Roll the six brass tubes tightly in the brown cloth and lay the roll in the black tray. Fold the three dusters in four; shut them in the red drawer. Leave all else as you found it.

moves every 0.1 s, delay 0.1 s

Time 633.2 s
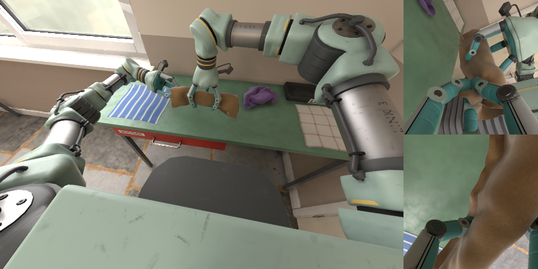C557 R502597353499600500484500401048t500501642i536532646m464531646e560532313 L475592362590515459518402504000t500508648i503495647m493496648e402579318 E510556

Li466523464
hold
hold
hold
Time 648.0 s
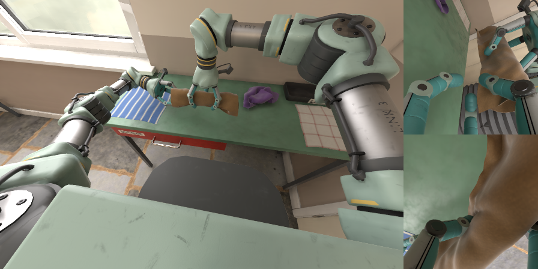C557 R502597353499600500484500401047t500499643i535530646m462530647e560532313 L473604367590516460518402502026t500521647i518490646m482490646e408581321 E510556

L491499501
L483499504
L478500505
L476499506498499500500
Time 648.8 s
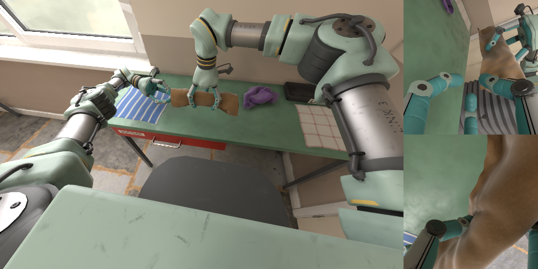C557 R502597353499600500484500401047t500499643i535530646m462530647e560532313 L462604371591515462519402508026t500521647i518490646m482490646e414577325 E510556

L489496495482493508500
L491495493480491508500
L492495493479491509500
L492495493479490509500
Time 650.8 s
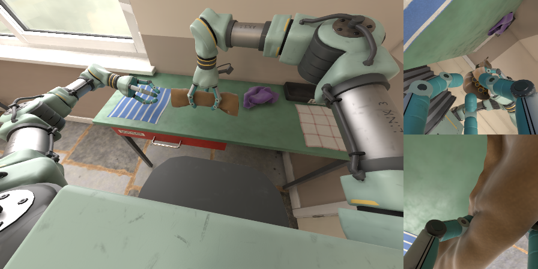C557 R502597353499600500484500401047t500499643i535530646m462530647e560532313 L446601366594530483523482596026t500521647i518490646m482490646e384573306 E510556

L495496496486494506500
L497497497491496504500
hold
hold
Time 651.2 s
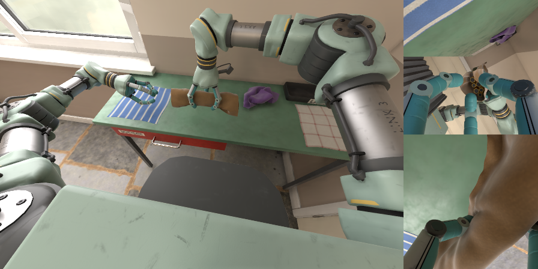C557 R502597353499600500484500401047t500499643i535530646m462530647e560532313 L445600366593534485517499599026t500521647i518490646m482490646e381571305 E510556

hold
hold
hold
hold
L501498499
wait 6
R501500498
R501503497
R500508496
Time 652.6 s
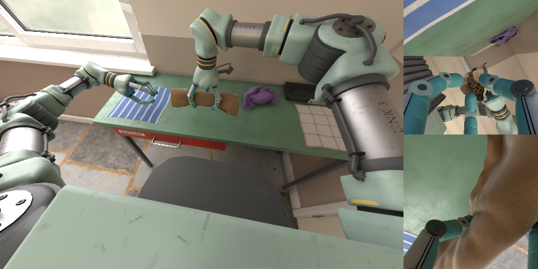C557 R502597353499600500484500401047t500499643i535530646m462530647e560532313 L445600366593534485516500599026t500521647i518490646m482490646e381571305 E510556

R500512496
R500514496
R500515496
R501515496
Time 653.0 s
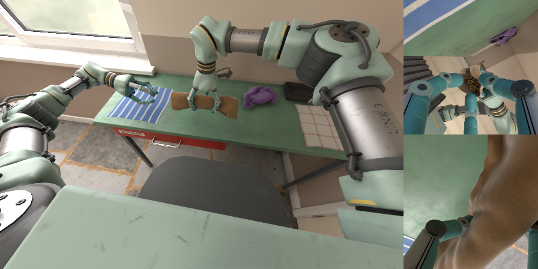C557 R502601352499600500484500401047t500499643i535530646m462530647e561534313 L445600366593534485516500599026t500521647i518490646m482490646e381571305 E510556

R501516495
R501515496
R500516495
R500515496
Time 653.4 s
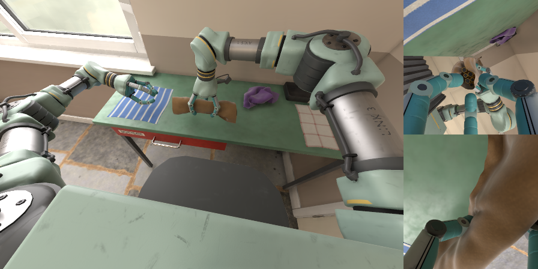C557 R502607352499600500484500401047t500499643i535530646m462530647e561538314 L445600366593534485516500599026t500521647i518490646m482490646e381571305 E510556

R500515495
R500515496
R500515495
R500515494499500500500
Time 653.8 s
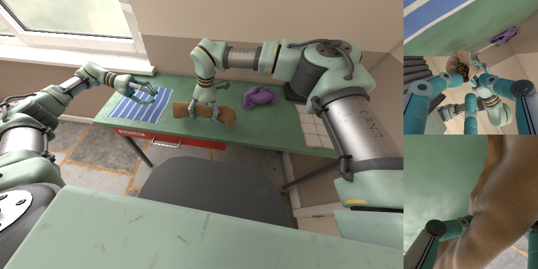C557 R501612351499600500484500401047t500499643i535530646m462530647e562542314 L445600366593534485516500599026t500521647i518490646m482490646e381571305 E510556

R500514492
R500514491498500501500
R499513490498500501500
R500511489498500501500
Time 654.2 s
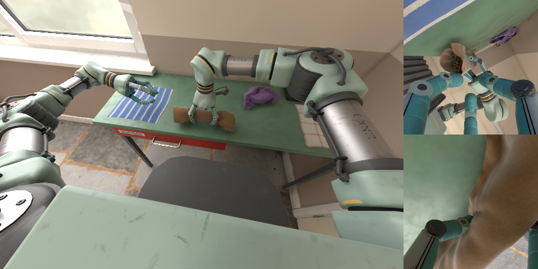C557 R501618349499600499484499401047t500499643i535530646m462530647e562545314 L445600366593534485516500599026t500521647i518490646m482490646e381571305 E510556

R499510487498500500500
R499508485
R498507484499500500500
R499505485
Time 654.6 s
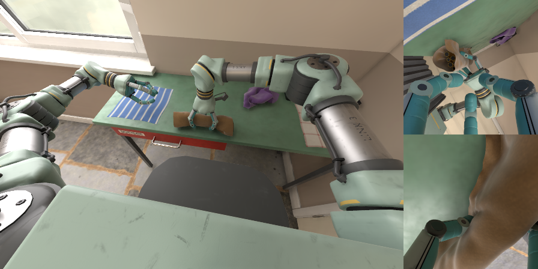C557 R501622345499600497484497401047t500499643i535530646m462530647e562548315 L445600366593534485516500599026t500521647i518490646m482490646e381571305 E510556

R499503488
R500501492
hold
hold
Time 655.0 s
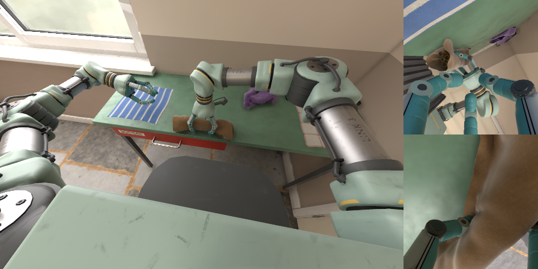C557 R500624342499600496484496401047t500499643i535530646m462530647e563550314 L445600366593534485516500599026t500521647i518490646m482490646e381571305 E510556

hold
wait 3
R501498499499500500500
R501498499498500500500
hold
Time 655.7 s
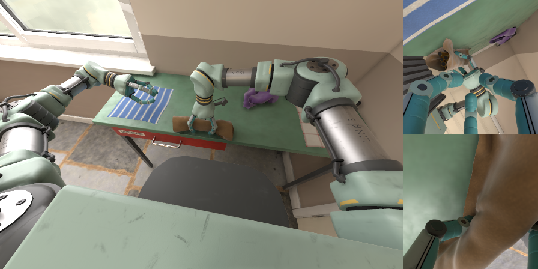C557 R500624342499600496484496401047t500499643i535530646m462530647e563550314 L445600366593534485516500599026t500521647i518490646m482490646e381571305 E510556

hold
Rm503483498
Rm507479497
Rm504480498
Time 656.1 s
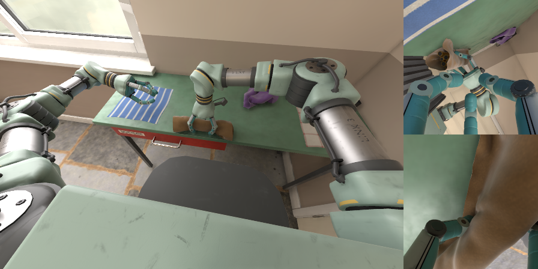C557 R500625342499600495484494402047t500499644i535531646m463529647e563550314 L445600366593534485516500599026t500521647i518490646m482490646e381571305 E510556

Rm502489499
Rm502492500
Rm502493500
hold
